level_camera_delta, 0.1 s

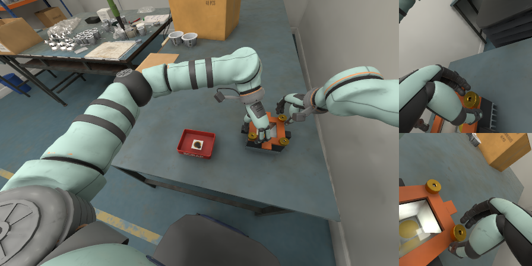R 248 375 299, 0 100 0, -12 0 99, 37, tips 13 14 104, 18 64 105, 4 64 105. L 130 375 234, 0 100 0, -51 0 86, 37, tips 13 -15 104, 18 -64 105, 3 -64 105. Base. Camera 464, -9 83 56, 99 11 0

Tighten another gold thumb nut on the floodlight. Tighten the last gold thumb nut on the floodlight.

R501498499499455500501t500500500i500501500m500500500 L501498500500455500501t500501500i500500500m501499501 B500500500
